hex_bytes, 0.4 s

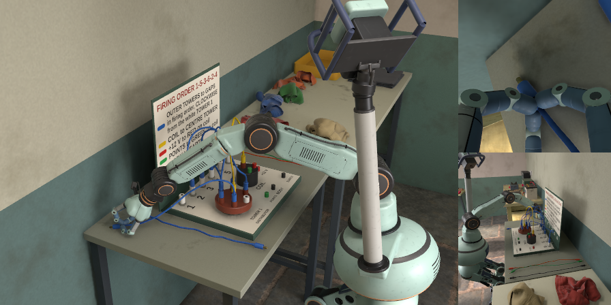R -364 1035 1426, -64 77 10, 77 64 0, 3, tips 0 -6 126, 10 4 131, -11 4 131. Base. Camera 1048, 0 47 89, 100 0 0

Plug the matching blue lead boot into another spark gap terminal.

800800800800800800FF780080C7F680080080081C7F47EC800800800
